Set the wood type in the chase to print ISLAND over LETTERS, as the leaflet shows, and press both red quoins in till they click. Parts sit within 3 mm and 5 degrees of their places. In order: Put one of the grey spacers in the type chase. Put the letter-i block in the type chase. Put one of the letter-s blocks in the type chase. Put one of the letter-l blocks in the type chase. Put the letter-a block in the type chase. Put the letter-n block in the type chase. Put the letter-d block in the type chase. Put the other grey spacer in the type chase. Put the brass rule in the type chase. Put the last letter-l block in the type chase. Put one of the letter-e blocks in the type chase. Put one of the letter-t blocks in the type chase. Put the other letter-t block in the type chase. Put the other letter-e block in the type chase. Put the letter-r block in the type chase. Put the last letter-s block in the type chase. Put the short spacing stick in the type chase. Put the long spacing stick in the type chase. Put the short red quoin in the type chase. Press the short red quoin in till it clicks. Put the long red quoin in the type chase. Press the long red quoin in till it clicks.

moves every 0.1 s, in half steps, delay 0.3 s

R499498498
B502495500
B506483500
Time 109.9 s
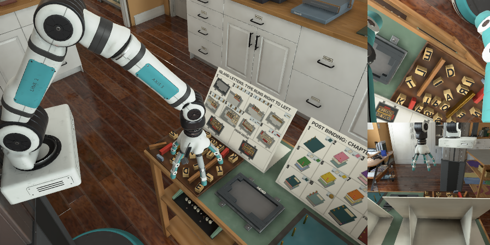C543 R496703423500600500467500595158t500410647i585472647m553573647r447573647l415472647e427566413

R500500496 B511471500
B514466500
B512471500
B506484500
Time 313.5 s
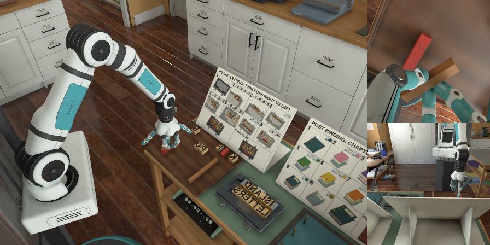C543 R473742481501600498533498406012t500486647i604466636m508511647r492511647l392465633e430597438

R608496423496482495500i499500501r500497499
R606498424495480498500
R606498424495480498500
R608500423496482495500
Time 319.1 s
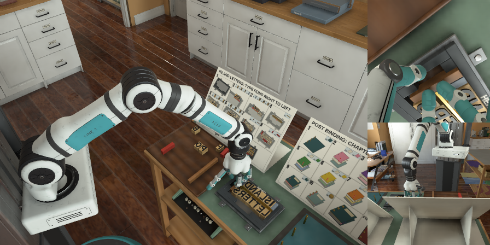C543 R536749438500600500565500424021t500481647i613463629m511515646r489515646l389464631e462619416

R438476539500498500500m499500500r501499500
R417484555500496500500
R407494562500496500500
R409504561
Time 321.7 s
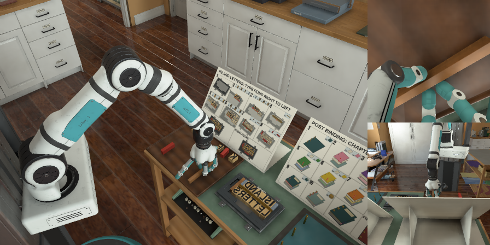C543 R506754456500600500568500426016t500484647i613463629m509513647r491513647l387463629e451609427

Rt500504497i498501502m498497498r502496498l504501503
Rt500505497i496501503m499498498l506502505
R499494498t500505498i496501504m498497498l506502505
R499486498i496501503r502496498l504501504
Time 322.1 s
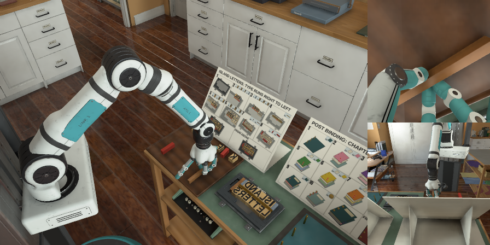C543 R506753456500600500568500426011t500485647i613463629m507510647r492511647l387463629e451609427

R499474498i495502504l505501504
R499460498
R501458493500494500500i496501503l501501501
R508466483502486499500i497501502l501501501
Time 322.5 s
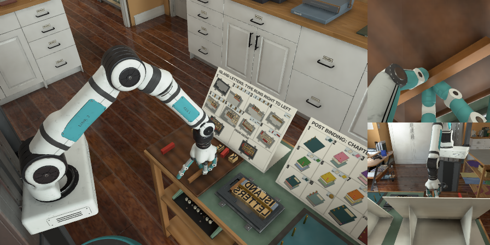C543 R506753456500600500568500426011t500486647i609465633m507511647r492510647l393465634e451608427

R519478469502474499500
R532482455501460497500l501500500
R543486439502444495500
R552488426502432495500l501500500
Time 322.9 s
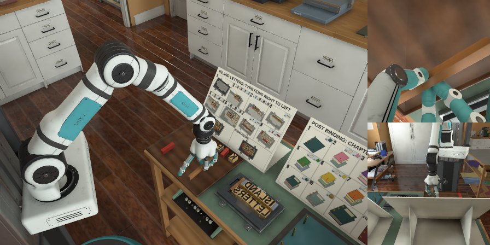C543 R506745455500600500570500429011t500486647i604466637m507511647r492510647l396466637e448604425

R556490420502426495500
R559492421501424493500
R558494419500422491500
R558496419498422490500
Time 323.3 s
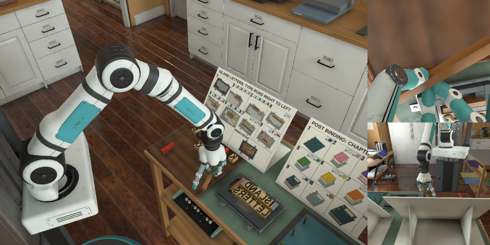C543 R516742442503600503593498463011t500486647i602467638m507511647r492510647l398467637e450603417

R557500422498424490500
R550504431499432492500
R543506439499444492500
R530510456497458493500
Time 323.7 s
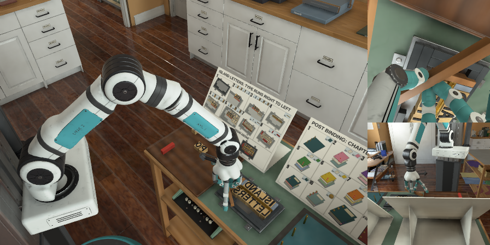C543 R529741425506600506598493521011t500486647i602467638m507511647r492510647l399467638e455605408

R518512472498472495500m499496498r501496498
R507508486499486498500
hold
hold
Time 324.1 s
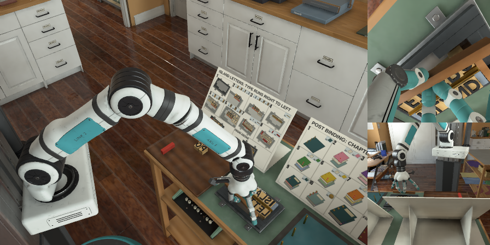C543 R539743412509599508579488560011t500486647i602467638m507511647r492510647l399467638e460610401

R498498501
R498500501499500498500
R498508501502498495500
R498514501503498492500
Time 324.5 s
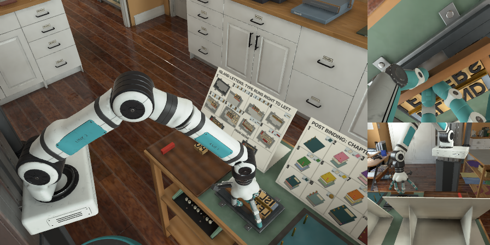C543 R540744410509599508575488565011t500486647i602467638m508510647r492510647l399467638e461611400

R500516500505498491500t500505497m499497499
R501512502507498492500
R506506504508498494500
R510502507508498494500
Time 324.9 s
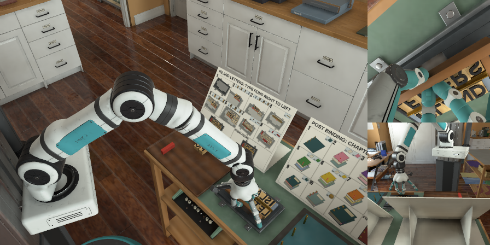C543 R540746410512599509574485565010t500486647i602467638m508510647r492510647l399467638e461612400

R506502504513500490500
R497502497520502487500
R495502494519502485500
R497502493516502486500
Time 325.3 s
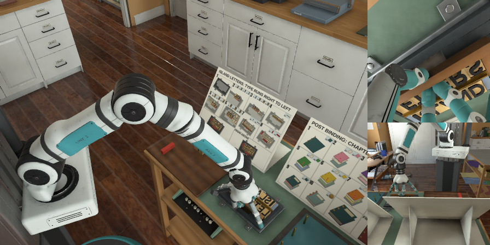C543 R542748412517597515572478565011t500486647i602467638m508511647r492510647l399467638e461613399

R499502494
R503500492503500497500
R503500497498502496500
R498500501495504494500
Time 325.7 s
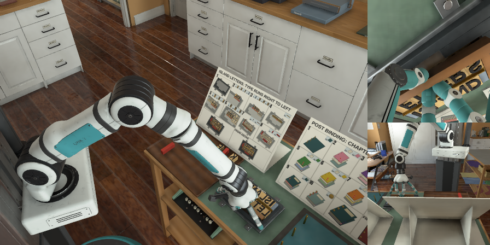C543 R542749411527593527570462560010t500486647i602467638m508510647r492510647l399467638e461611395

hold
R498500501497502499500
hold
hold
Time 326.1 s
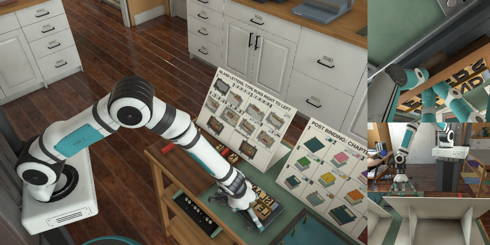C543 R542749411530592526570460560010t500486647i602467638m508510647r493510647l399467638e460611395

R501500502499498503500r500497499
R503500503496498506500t500502500m500499500r500499500
R504500505t500499500m500501500r500501500
R507502506502500499500m501501500
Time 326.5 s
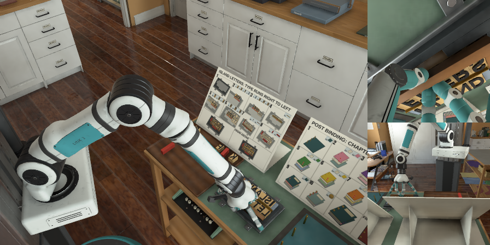C543 R542749411531592525570461560010t500486647i602467638m508510647r493510647l399467638e460611395

Rt500500499m501502501r499502501
R503502503503500497500t500501499m501504501r498504501
R502498504499500503500t500499498m502506501r497506501
R496494502493500510500t500498499m504509502r495509502
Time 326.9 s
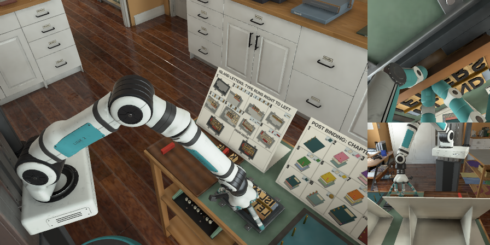C543 R543749411529593524570463560010t500483648i602467638m508508646r493508646l399467638e461612395

R492490497487500515500t500497499m503506501r497505501
R488486492482500519500t500499500i504499497m502503500l495499497
R487490491478500525500t500501500i507498494m500500499l492498494
R491496491478500525500i508497494m500499500l492497494
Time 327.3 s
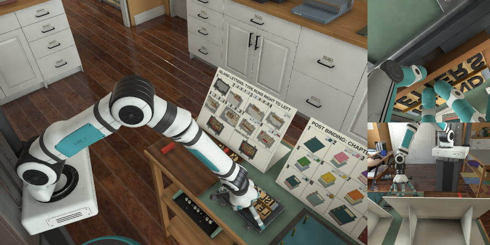C543 R543749412527593524571464561016t500482647i602467638m509512646r491512646l399467638e461612396

R495504494479500522500i506498495l494498495
R496510495484500518500i504499497l496499497
R497512499488500512500
Ri503499497l498499498
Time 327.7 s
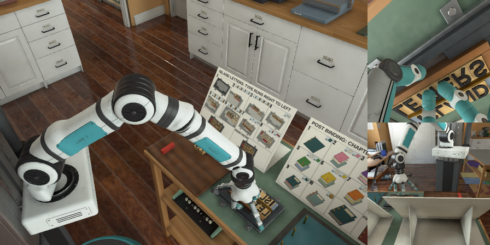C543 R541747410510599509575487565022t500481647i608465633m511516646r489516647l391465633e462613399

R497502499i502499498
hold
hold
R497490499t500497500m502504500r498503500
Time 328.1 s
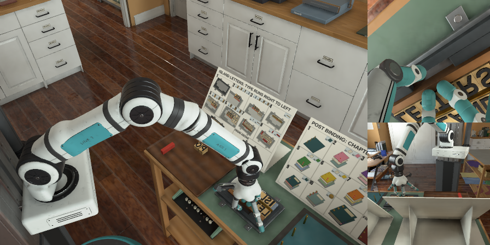C543 R540749409501600500576499565021t500481647i611464631m511515647r489515647l388464630e464618402

R496480502t500494500m504507500r495506500
R497474512t500491500m506509500r494508500
R493478527500498500500t500492500r495507500
R489482553500496500500
R486486576501494502500
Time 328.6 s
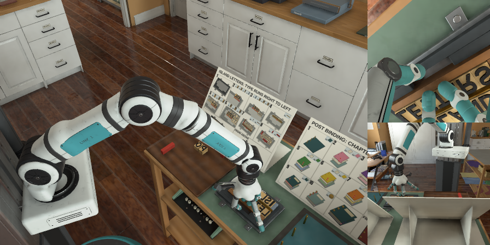C543 R540747409501600500576500565028t500478647i613463629m513518647r487518647l387463629e464617402

R482488600501492502500
R479490619500492500500
R476494627500492500500
R476498627502492499500
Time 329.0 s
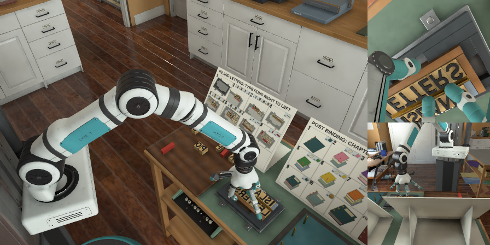C543 R538743420500600500574500567043t500470647i613463629m517524647r482524647l387463629e462614407

R478500626502490499500
R479500624502490499500
R480504608500492500500
R484508586
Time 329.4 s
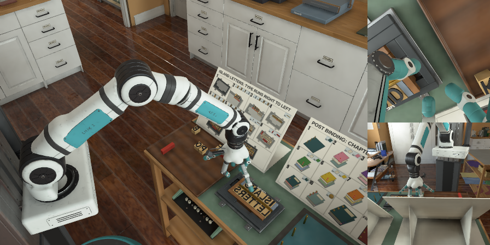C543 R534742448500600500570500572044t500470647i613463629m518524647r482524647l387463629e459615421

R489512558502496499500
R491514535
R496508515
hold
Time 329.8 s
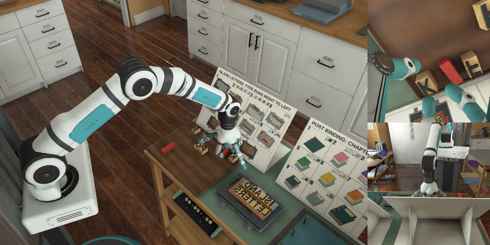C543 R530744472500600499566501575044t500470647i613463629m518524647r482524647l387463629e457621432

R499498498
hold
R499500498
R498510496501500502500
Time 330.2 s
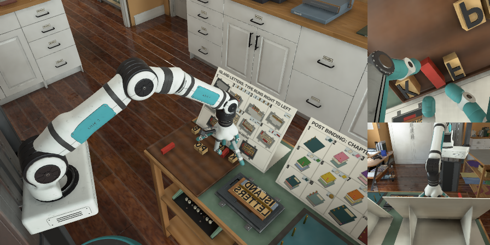C543 R529746477501600500565500576044t500470647i613463629m518524647r482524647l387463629e457623435

R498520496
R500526496
R499524498
R499518498
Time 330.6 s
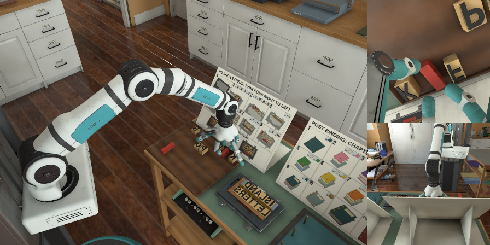C543 R529748477500600500565500576044t500470647i613463629m518524647r482524647l387463629e457624435

R499512498
hold
hold
hold
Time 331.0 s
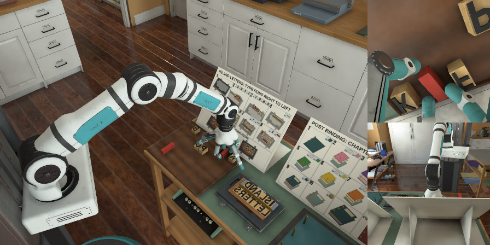C543 R529753477500600500565500576044t500470647i613463629m517524647r482524647l387463629e459628436

Rt500503500m498497500r502497500
Rt500505500m497496500r503496500
Rt500505500m497496500r503496500
Rt500505500m497495500r503496500
Rt500505500m497495500r503496500
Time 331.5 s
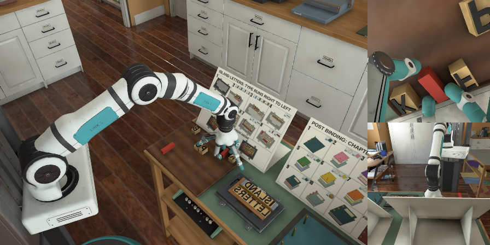C543 R529753477500600500565500576043t500471647i613463629m517524647r483524647l387463629e459628436

Rt500505500m500500499r500500499
Rt500502499m498498499r502498499l501500500
Ri498501502m497498498r503497498l502501502
Rt500501499i497501503m496496499r504496499l503501503
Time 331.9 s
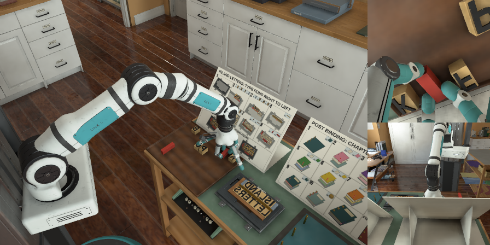C543 R529753477500600500565500576032t500477647i613463629m515519648r485520647l387463629e459628436

Rt500502499i497501503r503497499l505502505
R499494498i497501502m497498499r503498499l503501503
R497486497
R497474497i499500501
R499458498i497501502
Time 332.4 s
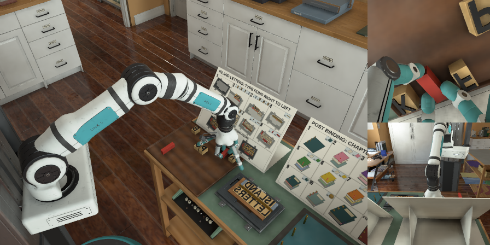C543 R529753477500600500565500576030t500478647i610464632m514518647r485519647l390464632e459628436

R495456489
R488464477
R474478457
R462490434
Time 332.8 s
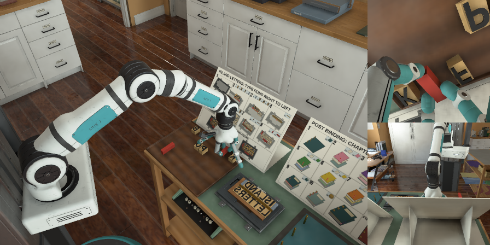C543 R529748477500600500565500576030t500478647i608465634m514518647r485519647l392465633e458625435

R459502429
R469512446
R482514469
hold
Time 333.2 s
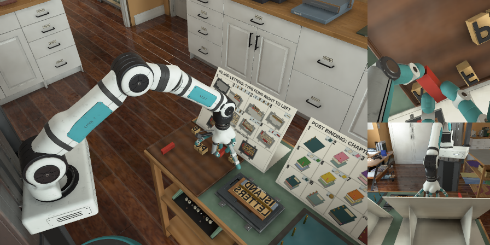C543 R524743468500600500565500576030t500478647i605466635m514518647r485519647l392465633e454615430

R498500496
hold
hold
R499512498m496498499r504499499
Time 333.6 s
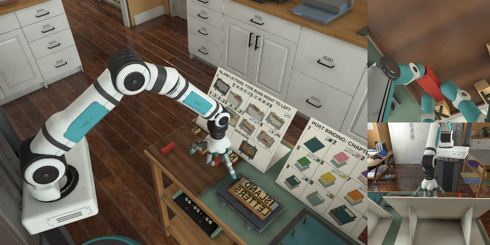C543 R520746461500600500565500576030t500478647i605466635m514518647r485519647l392465633e454612427

R501526497
R502530499
R500524500
R497516499
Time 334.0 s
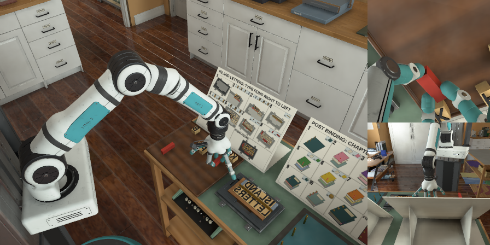C543 R519747461500600500565500576030t500478647i605466635m514518647r486519647l392465633e454613428

R498508496
hold
hold
hold
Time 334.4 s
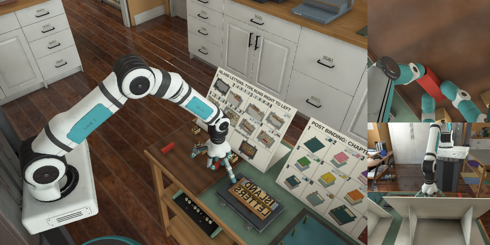C543 R520753461500600500565500576030t500478647i605466635m514518648r486519647l392465633e456617429

Rt500501499m498499499r502499499
Rt500499500m500499500r501500500
Rm500501500r500501500
Rt500499500m500501500r499501500
Rt500499500m500502500r499501500
Rt500498500m501502500r499502500
Rt500495500m503505500r497504500
Rt500494500i504499497m503506499r497505499l498499498
Ri506498496m502504499l497499497
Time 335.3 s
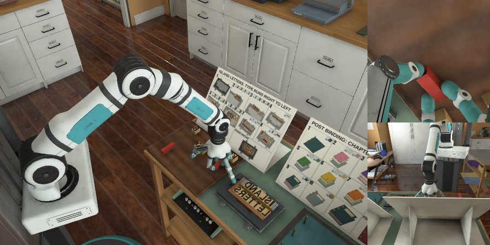C543 R520753461500600500565500576033t500476647i605466635m516519648r485520647l392465633e456617429

Ri506498495r499502500l497499497
Ri504499497r500501500l496499496
Ri502499498
R499496498
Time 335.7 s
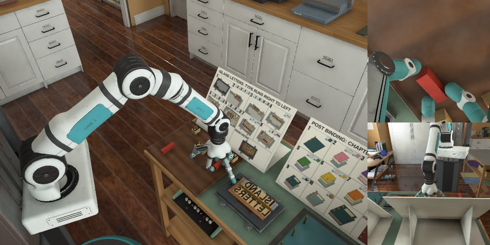C543 R520753461500600500565500576043t500471647i607465634m518524647r482523647l391464633e456617429

R499490498m499500500
R499480498i502499498
R499472498
R498474496i503499497
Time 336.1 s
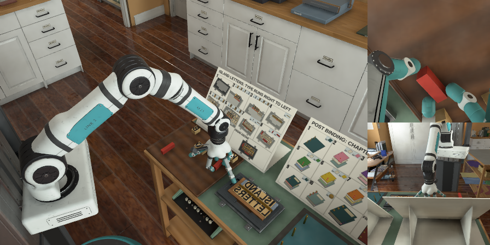C543 R520753461500600500565500576045t500470647i611464631m518525647r482525646l391465633e456617429

Ri501500499
hold
Ri501500499
hold
